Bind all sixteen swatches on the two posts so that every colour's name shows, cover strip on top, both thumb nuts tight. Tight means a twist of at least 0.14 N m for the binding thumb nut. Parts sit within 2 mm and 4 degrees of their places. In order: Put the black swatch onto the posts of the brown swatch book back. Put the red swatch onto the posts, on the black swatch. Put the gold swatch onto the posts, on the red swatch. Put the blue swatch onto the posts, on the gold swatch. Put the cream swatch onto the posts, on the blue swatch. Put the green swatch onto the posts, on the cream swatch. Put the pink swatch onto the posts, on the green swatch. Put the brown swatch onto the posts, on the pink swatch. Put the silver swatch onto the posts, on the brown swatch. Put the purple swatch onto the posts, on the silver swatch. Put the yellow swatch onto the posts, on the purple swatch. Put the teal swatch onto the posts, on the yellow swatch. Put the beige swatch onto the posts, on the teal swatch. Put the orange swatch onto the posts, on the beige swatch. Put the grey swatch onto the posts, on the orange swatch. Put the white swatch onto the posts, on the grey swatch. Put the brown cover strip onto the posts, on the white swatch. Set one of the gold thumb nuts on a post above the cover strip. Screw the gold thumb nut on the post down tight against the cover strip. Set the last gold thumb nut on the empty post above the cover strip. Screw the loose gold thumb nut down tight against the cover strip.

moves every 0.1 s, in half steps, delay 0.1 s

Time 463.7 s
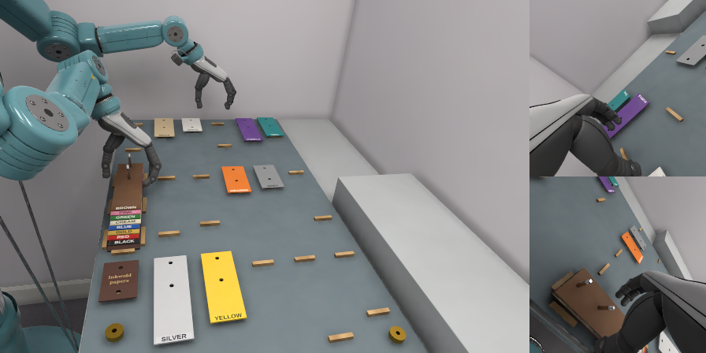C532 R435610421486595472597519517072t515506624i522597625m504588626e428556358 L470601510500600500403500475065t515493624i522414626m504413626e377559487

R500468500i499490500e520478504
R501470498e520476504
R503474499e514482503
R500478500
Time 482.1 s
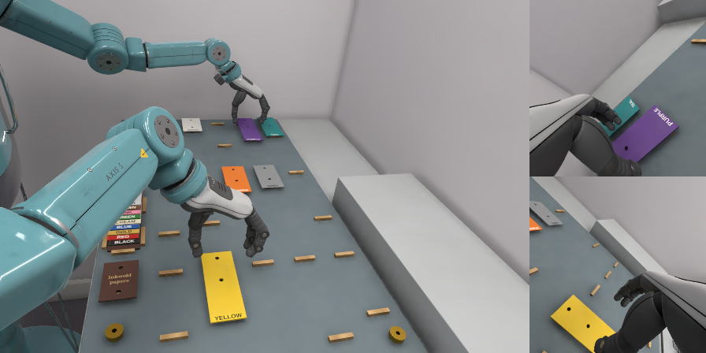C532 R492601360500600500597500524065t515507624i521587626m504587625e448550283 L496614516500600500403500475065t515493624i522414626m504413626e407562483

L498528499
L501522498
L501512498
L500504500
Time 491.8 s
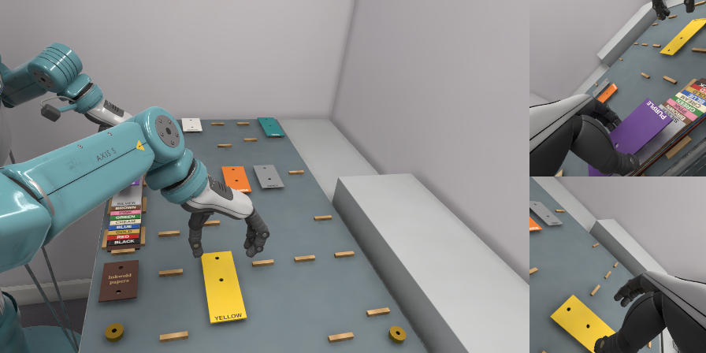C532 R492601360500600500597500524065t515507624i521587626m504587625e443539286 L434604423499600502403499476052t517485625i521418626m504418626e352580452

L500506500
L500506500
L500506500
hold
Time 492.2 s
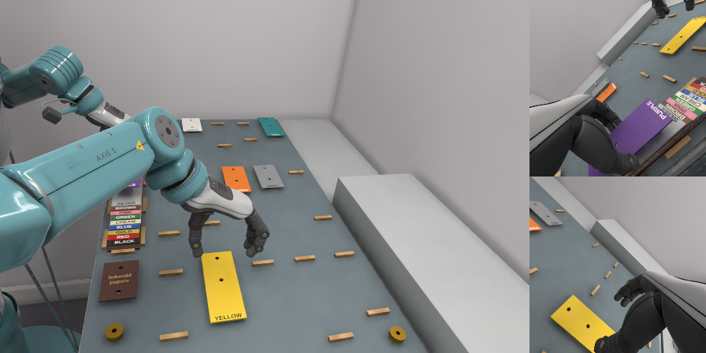C532 R492601360500600500597500524065t515507624i521587626m504587625e443539286 L434605423499600502403499476052t517485625i521418626m504418626e351580452

L500504500
L500504500
hold
hold
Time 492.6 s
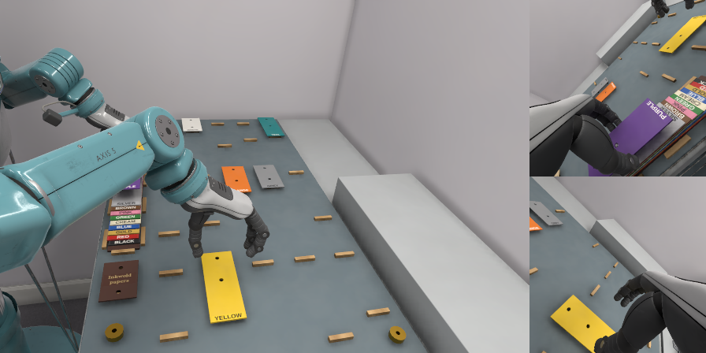C532 R492601360500600500597500524065t515507624i521587626m504587625e443539286 L434606423499600502403499476052t517485625i521418626m504418626e351580452

L500506500
L498514499
L498518499
L500516500
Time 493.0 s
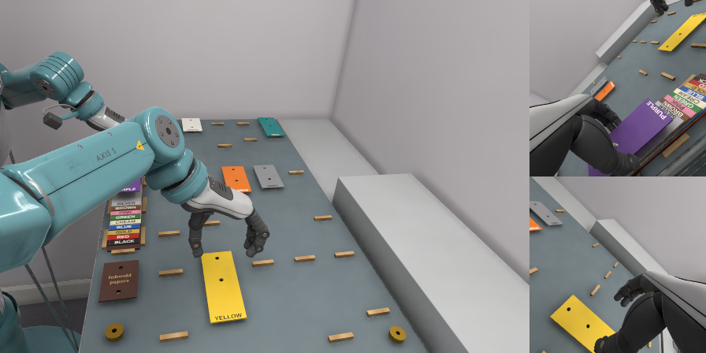C532 R492601360500600500597500524065t515507624i521587626m504587625e443539286 L434608423499600501403499476052t517485625i521418626m504418626e350580452

hold
L500502500499500497500
hold
L500500500500500500500
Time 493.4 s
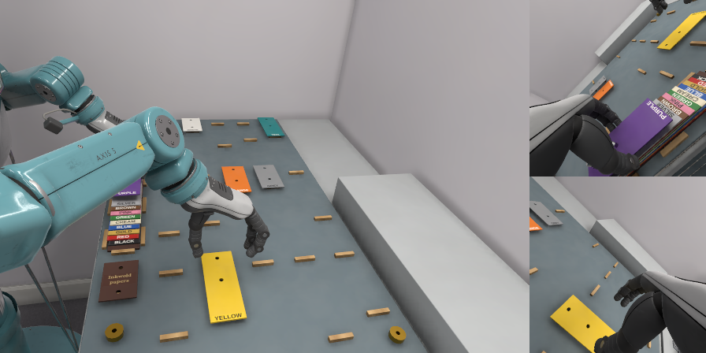C532 R492601360500600500597500524065t515507624i521587626m504587625e443539286 L434610423499600501403500476052t517485625i521418626m504418626e349579452

hold
hold
L500506500
L500512500
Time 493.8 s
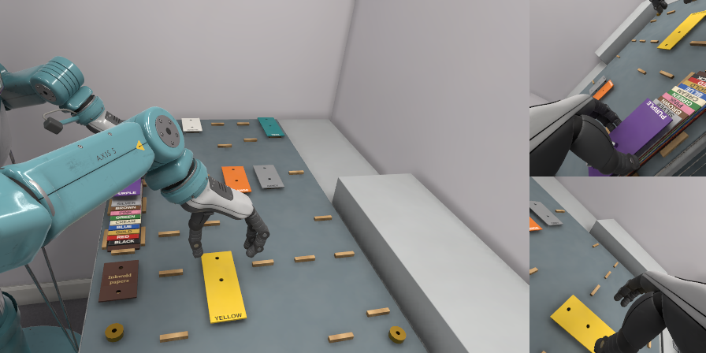C532 R492601360500600500597500524065t515507624i521587626m504587625e443539286 L434610423499600501403499476052t517485625i521418626m504418626e349579452

L500516500
L500516500
L500510500
hold
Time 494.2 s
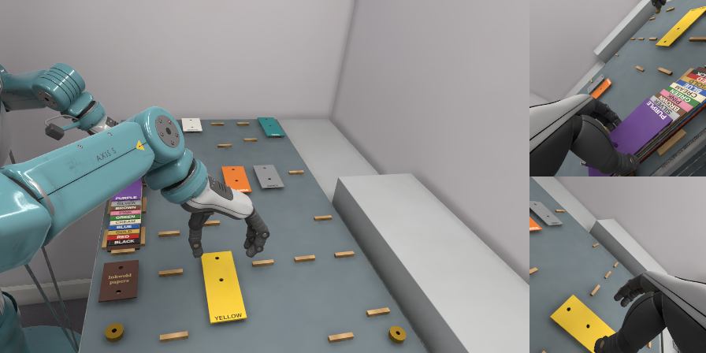C532 R492601360500600500597500524065t515507624i521587626m504587625e443539286 L434613423499600501403499476052t517485625i521418626m504418626e348579452

hold
R500512500 Lt500498499i500503500
R500526500 Lt500499500i500501500m500501500
R500536500 Lt500501500i500499500m500499500
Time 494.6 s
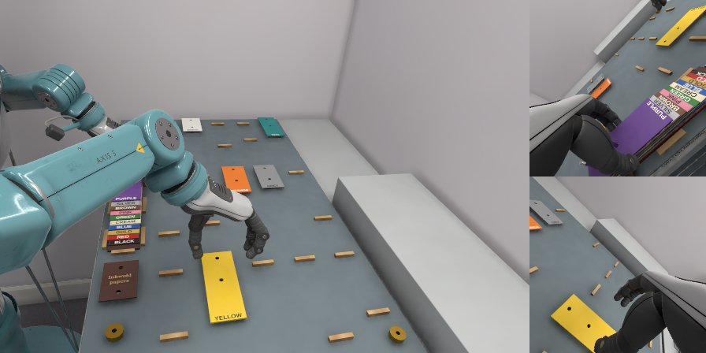C532 R492602360500600500597500524065t515507624i521587626m504587625e443539286 L434613423499600501403500476053t517486625i521418626m504418626e348579452

R499540502 Li500498500m500498500
R500536500 Lt500501500i500498500m500497500
R500524500501498498500 Lt500502500i500497500m500497500
R500512500 Lt500506500i500495500m500496500
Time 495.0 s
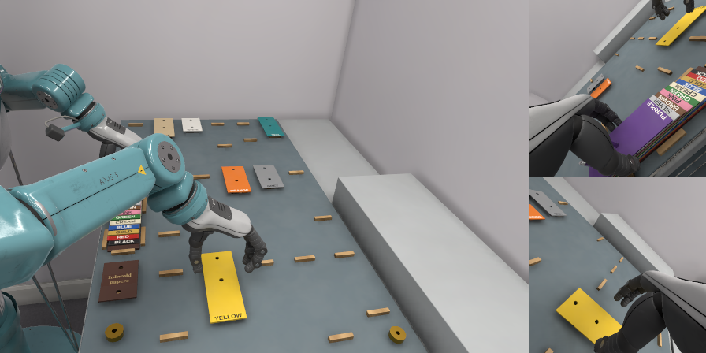C532 R492610360500600500597500524065t515507624i521587626m504587625e442543288 L434613423499600501403499476056t517487625i521416626m504415626e348579452

L500498500t499506500i500497500m500498500e503498508
L500484500
R500500500 L501466503t499502499
L506448513
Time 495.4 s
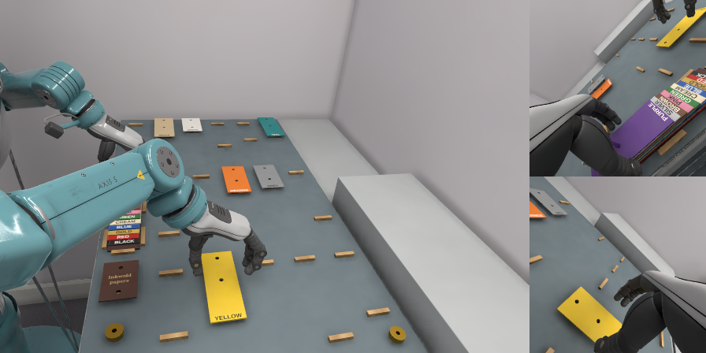C532 R492611360500600500597500525065t515507624i521587626m504587625e441543288 L434611423499600501403499476065t516493625i521413626m504413626e349579453

L512440530
L524452559
L533470586
L538486601
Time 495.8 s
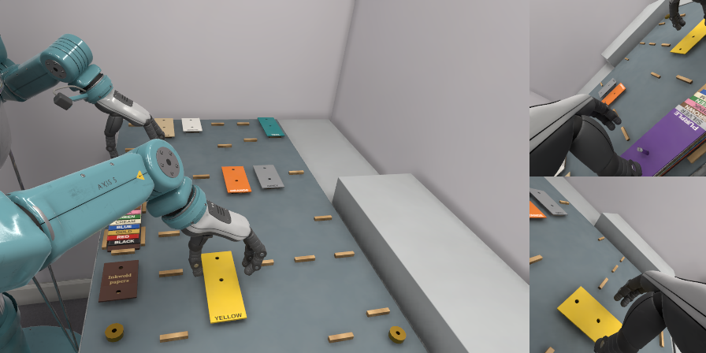C532 R492611360500600500597500525065t515507624i521587626m504587625e441543288 L438601432499600501403500476066t515494624i521413626m504413626e353579456

L541494604
L543498605
L542500607e513472561
L540500606499500497500
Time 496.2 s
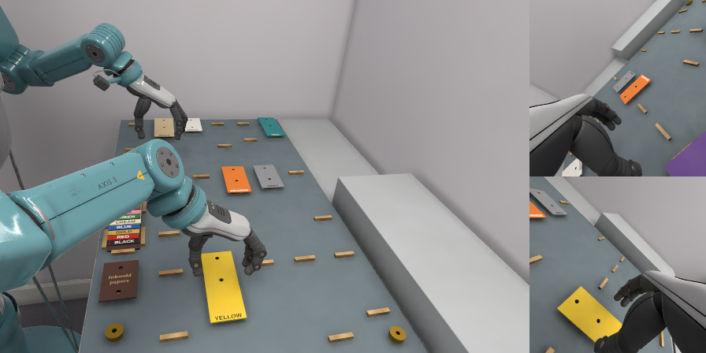C532 R492611360500600500597500525065t515507624i521587626m504587625e441543288 L446599454499600501403499476066t515494624i521413626m504413626e357575469

L540500606
L540500606
L540500606
L541500604
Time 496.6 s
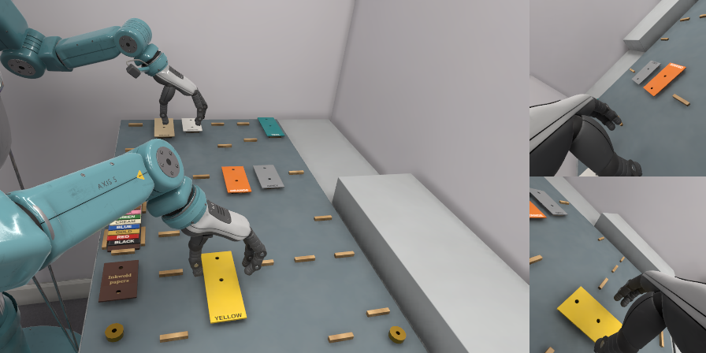C532 R492611360500600500597500525065t515507624i521587626m504587625e441543288 L455599477500600500403500476066t515494624i521413626m504413626e361568480

L541500604
L539498603
L537498596
L534500584
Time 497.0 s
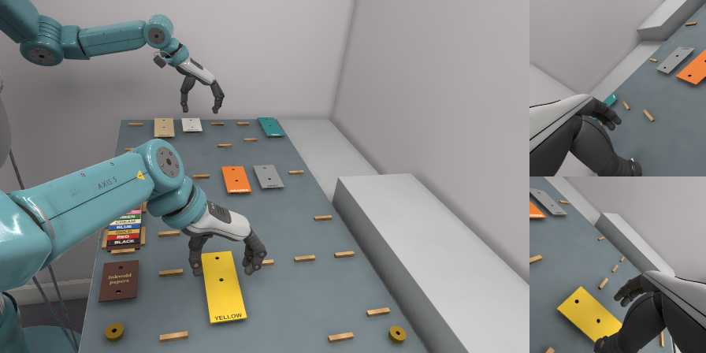C532 R492611360500600500597500525065t515507624i521587626m504587625e441543288 L464599499500600500403500476066t515494624i521413626m504413626e368562487

L527502569
L518504548
L510508530
L506506513
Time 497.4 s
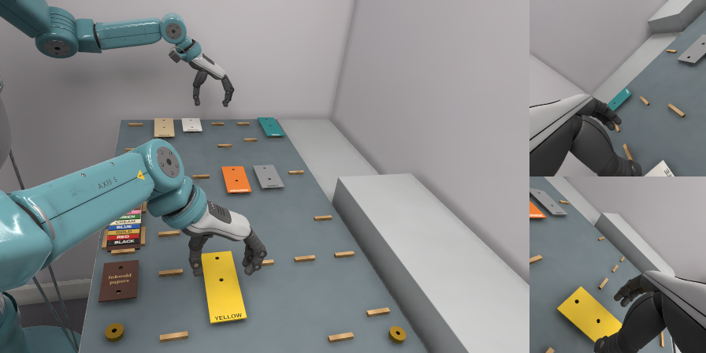C532 R492611360500600500597500525065t515507624i521587626m504587625e441543288 L469600513500600500403500476066t515494624i521413626m504413626e375557490

hold
hold
hold
R500512500
R500526500
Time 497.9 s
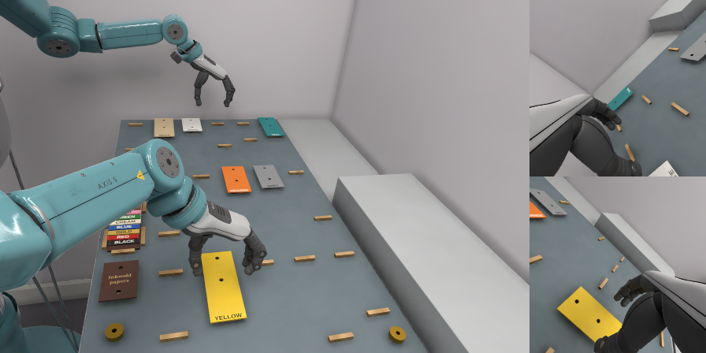C532 R492611360500600500597500525065t515507624i521587626m504587625e441543288 L469600514500600500403500476066t515494624i521413626m504413626e376557490

R500532500
R500532500 L500500500498500499500
R498528499500502500500
R500522500
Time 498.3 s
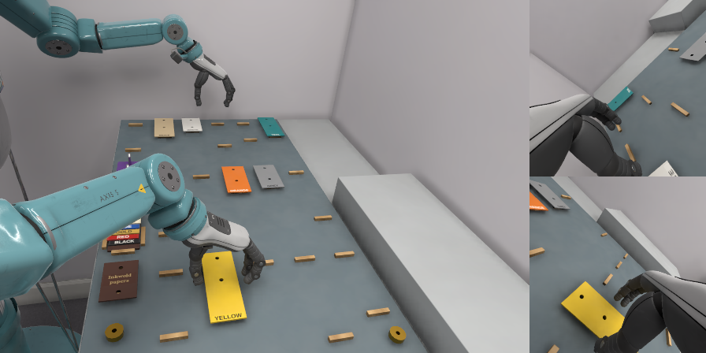C532 R492617360500600500597500525065t515507624i521587626m504587625e440546289 L469600513500600500403500476066t515494624i521413626m504413626e376557490

R499512502
hold
hold
Rt501507500i500495500m500495500
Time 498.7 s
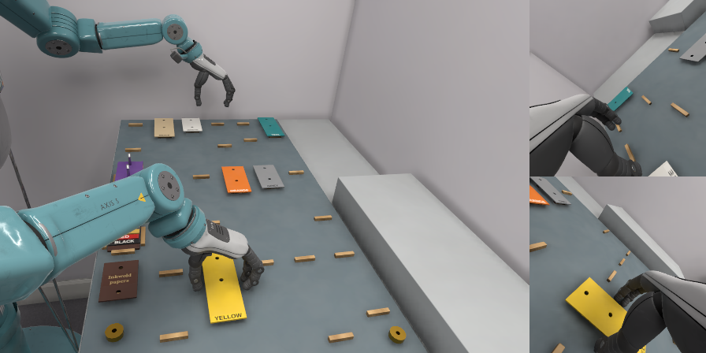C532 R492620360500600500597500524065t515507624i521587626m504587625e440548290 L469600513500600500403500476066t515494624i521413626m504413626e376557490

R501500498t502509500
Ri500494500m500496500e505492498
Rt501505500i500494500m500496500
Rt501505500m500496500
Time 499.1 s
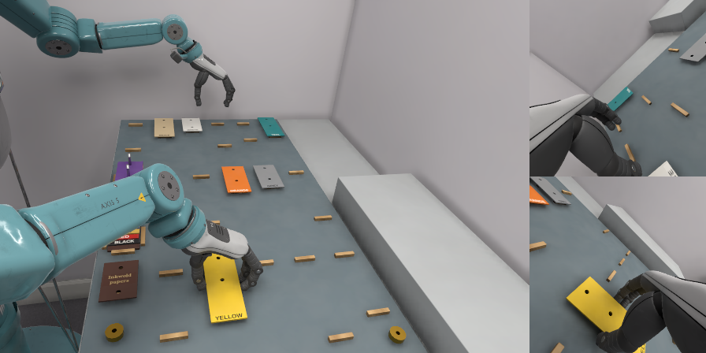C532 R492620360500600500597500524054t516514625i521582626m504583625e440547290 L469600513500600500403500476066t515494624i521413626m504413626e376557490

Rt501507500i500495500m501496500
Rt500508500m501496500
Rm501495500
Rt500508500m500495499
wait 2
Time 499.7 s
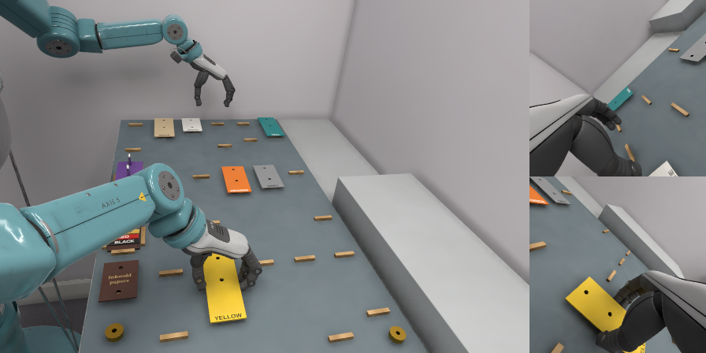C532 R492620360500600500597500524052t516514625i522581626m505581626e441547290 L469600514500600500403500476066t515494624i521413626m504413626e376557490

R499484502
R497468503
R489452513
R474450528
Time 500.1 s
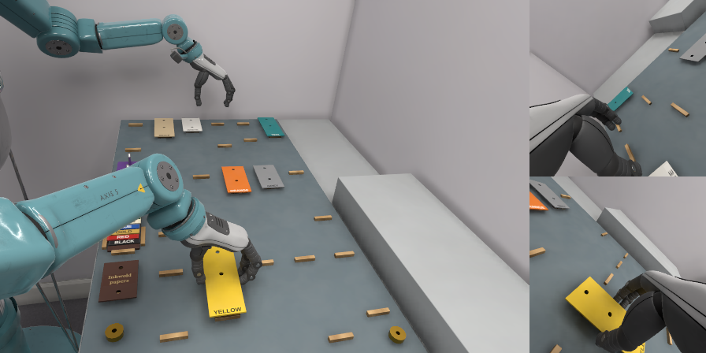C532 R491615360500600500597500524052t516514625i522581626m504580626e441545289 L469600513500600500403500476066t515494624i521413626m504413626e376557490

R454460551
R438476570
R430484580e509522553
R427488581e508524561
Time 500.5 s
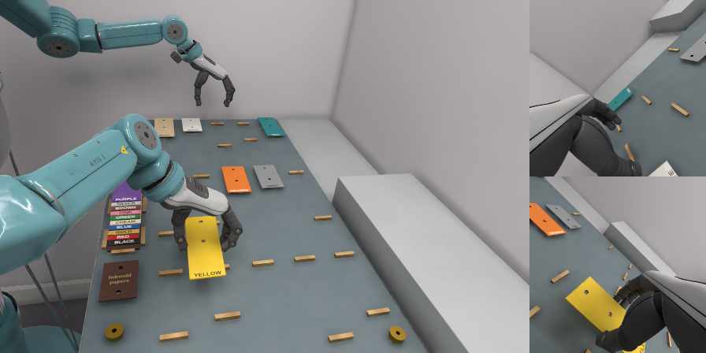C532 R481608372500600500597500524052t516514625i522581626m504580626e442547293 L469600513500600500403500476066t515494624i521413626m504413626e376557490

R427488581e503526568
R425488582e499528573
R425486580500498500500e497526578
R427486581e493524583
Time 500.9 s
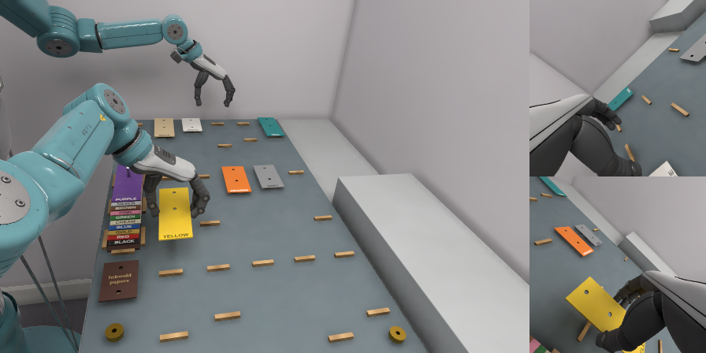C532 R465605390500600500597499524052t516514625i522581626m504580626e443552308 L469600513500600500403500476066t515494624i521413626m504413626e376557490

R427486581e487522587 L500500500
R427488581e482518590
R428488579e478514590
R431488578e472510588
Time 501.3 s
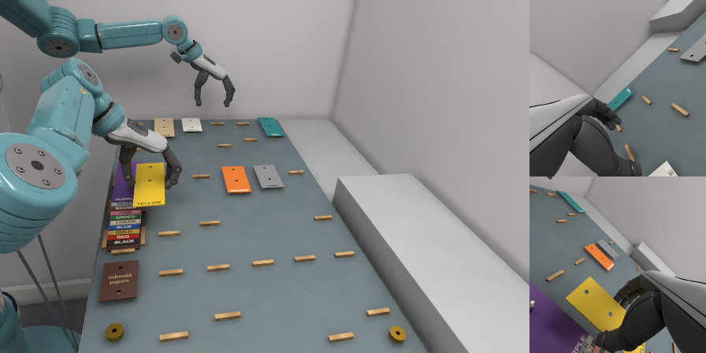C532 R449602407501600500597499525052t516514625i522581626m504580626e440557326 L469600513500600500403500476066t515494624i521413626m504413626e376557490

R437490568e472508577
R448492557e473504564
R462500543
R473508530
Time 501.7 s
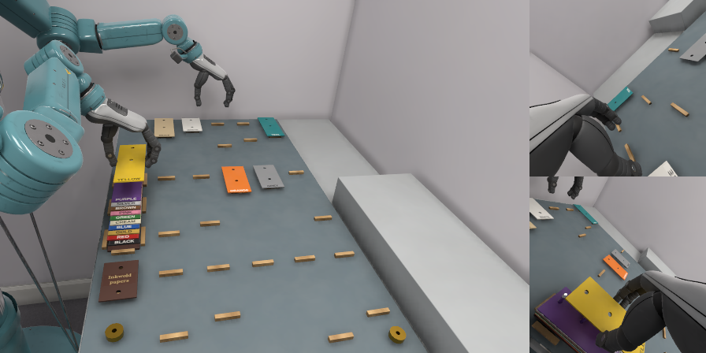C532 R437600421501600500597499525052t516514625i522581626m504580626e435559343 L469601513500600500403500476066t515494624i521413626m504413626e376557490

R485518516
R495520507
R499514502
hold
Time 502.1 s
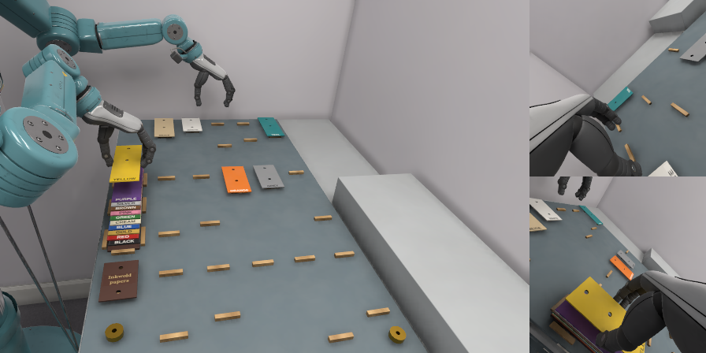C532 R434604424501600500597499525052t516514625i522581626m504580626e431560348 L469601513500600500403500476066t515494624i521413626m504413626e376557490

hold
hold
R499502502499498502500
R499504502497498503500
R500504500
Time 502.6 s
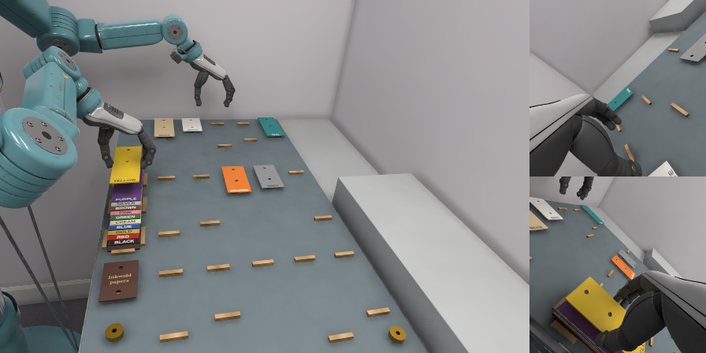C532 R434604424500600499597500526052t516514625i522581626m504580626e431560347 L469601513500600500403500476066t515494624i521413626m504413626e376557490

R500504500
R500506500
R500506500
R500506500
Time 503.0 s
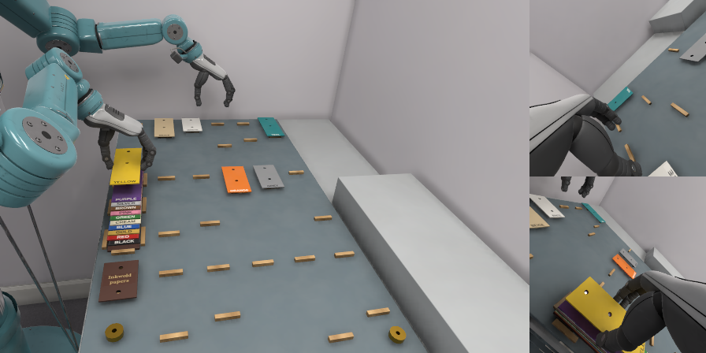C532 R434605424499600499597501526052t516514625i522581626m504580626e431560348 L469601513500600500403500476066t515494624i521413626m504413626e376557490

hold
R500504500
R500504500
hold
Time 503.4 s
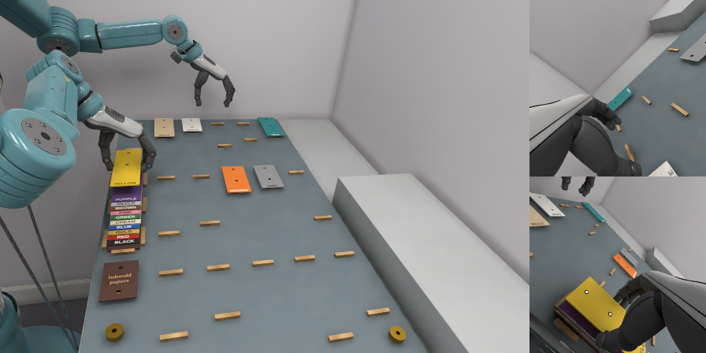C532 R434606424499600499597501526052t516514625i522581626m504580626e430560348 L469601513500600500403500476066t515494624i521413626m504413626e376557490

hold
hold
R500506500
R500512500
R500516500
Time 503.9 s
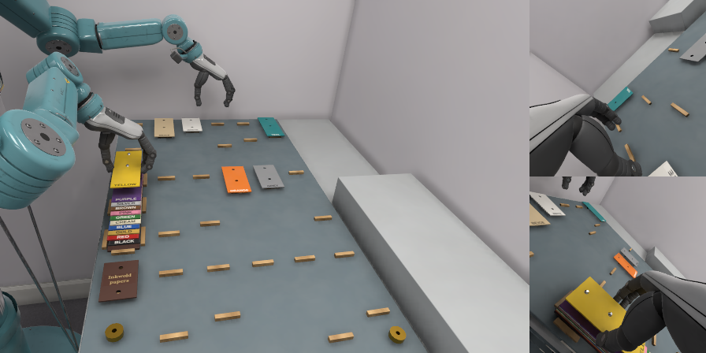C532 R434607424499600499597501526052t516514625i522581626m504580626e430560348 L469601513500600500403500476066t515494624i521413626m504413626e376557490

R500514500
R500508500
R500502500
hold
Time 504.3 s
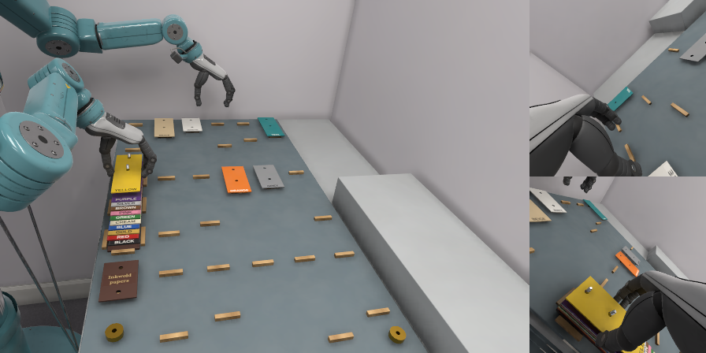C532 R434610424499600499597501526052t516514625i522581626m504580626e429561347 L469601513500600500403500476066t515494624i521413626m504413626e376557490

hold
R500506500
R500512500
R500514500
R500514500
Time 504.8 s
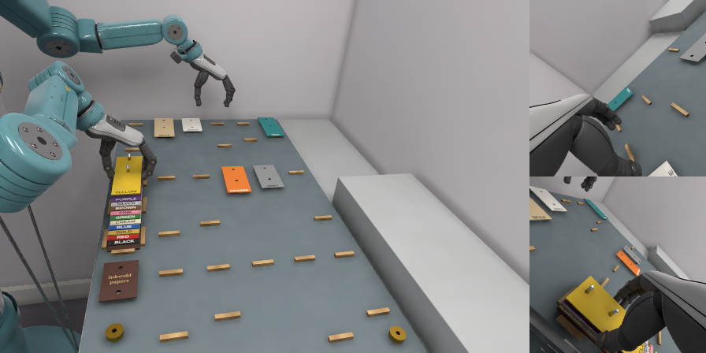C532 R434611424499600499597501526052t516514625i522581626m504580626e429561347 L469601513500600500403500476066t515494624i521413626m504413626e376557490

hold
R500502500
hold
hold
Rt500502500i500498500m500498500 L516504504
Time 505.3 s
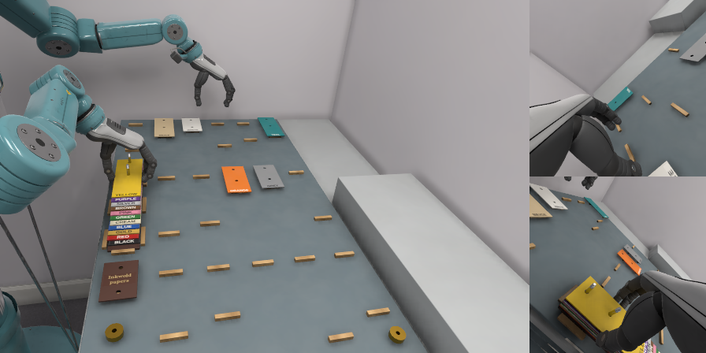C532 R434613424499600499597501526052t516514625i522581626m504580625e428562347 L469601513500600500403500476066t515494624i521413626m504413626e376557490

Rt500501500i500500501m500499500 L531508508
Rt500499500i500501500m500501500 L549510513
Rt500499500i500502500m500502500 L559512514
Rt500498500i500503500m500503500 L562514516
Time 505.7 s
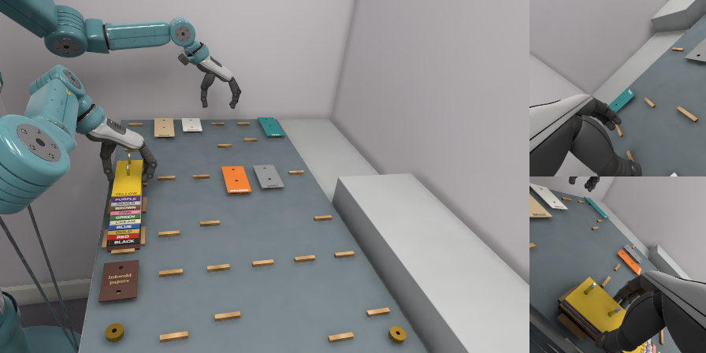C532 R434613424499600499597501526054t516512625i522581627m504581626e428562347 L475602515500600499403500476066t515494624i521413626m504413626e384555488

Rt500497500i500503500m500503500 L559514514
Rt500495499i500504499m500505499 L547510512
R500498500t499496499m500503500 L531506508
R500484500m500502500e510492502 L516504504
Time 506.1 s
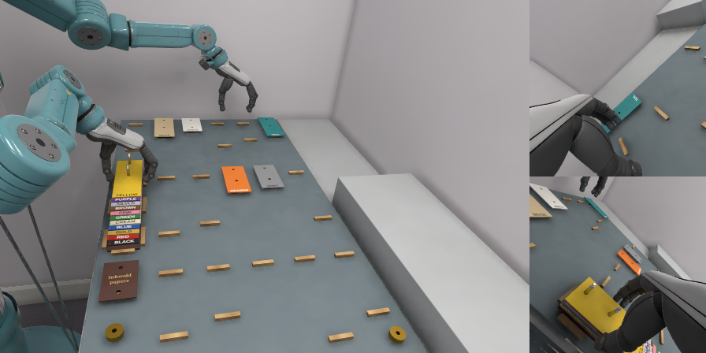C532 R434613424499600499597501526061t516509625i522585626m504585625e428562347 L487605518500600499403500476066t515494624i521413626m504413626e400547484

R503468497
R514458482
R529456464
R549470442500502500500
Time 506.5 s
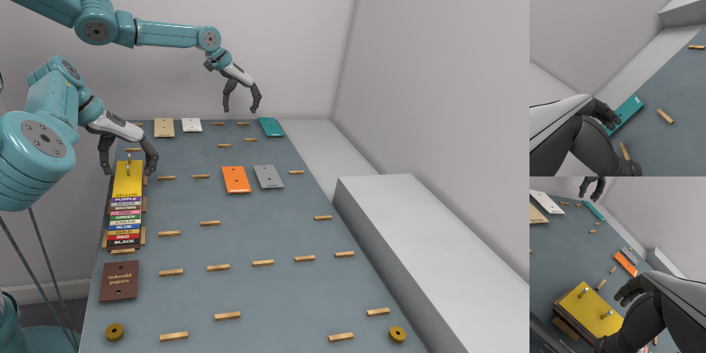C532 R435607423499600499597501526065t516507624i522587626m504587625e431560346 L489605519500600500403500476066t515494624i521413626m504413626e403545482

R562486423e540488421
R568494415e538484408
R569496413e531480405
R569496413e525478404
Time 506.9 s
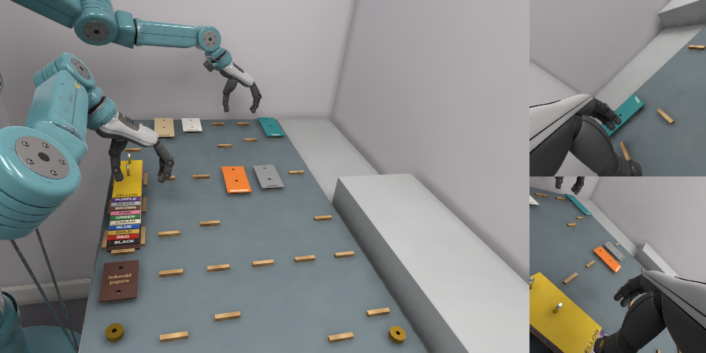C532 R447603408499600499597501525065t516507624i522587626m504587625e439558330 L489605519500600500403500476066t515494624i521413626m504413626e403545482

R570496414500500500500e518476404
R570496414e511472406
R570496414e505468410
R568496415e501466415
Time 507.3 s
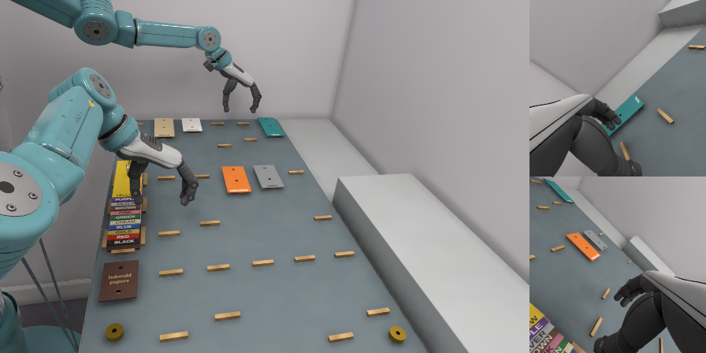C532 R462602389499600499597501525065t516507624i522587626m504587625e443552309 L489605519500600500403500476066t515494624i521413626m504413626e403545482

R564496420501502498500e498466424
R555496431e494470438
R546498443e494474450
R533498459
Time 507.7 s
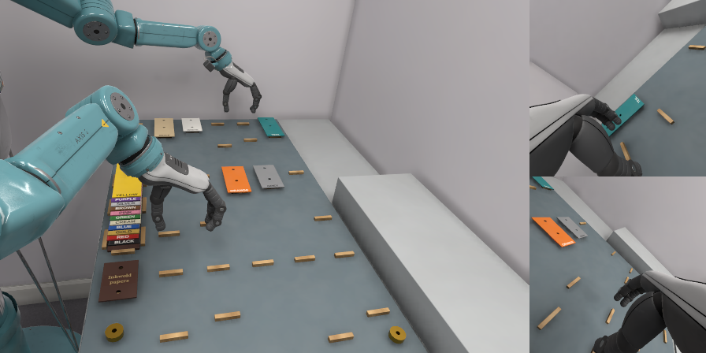C532 R476601372500600500597500525065t516507624i522587626m504587625e443545293 L489605519500600500403500476066t515494624i521413626m504413626e403545482

R522498472
R511500487
R504500495
hold
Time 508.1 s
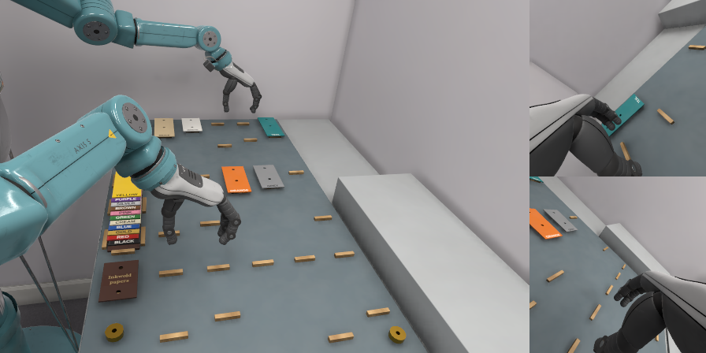C532 R481600366500600500597500525065t516507624i522587626m504587625e442542288 L489605518500600500403500476066t515494624i521413626m504413626e403545482

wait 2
L500498500
Re503504499 Le494510504
hold
Re505510498 Le491522505
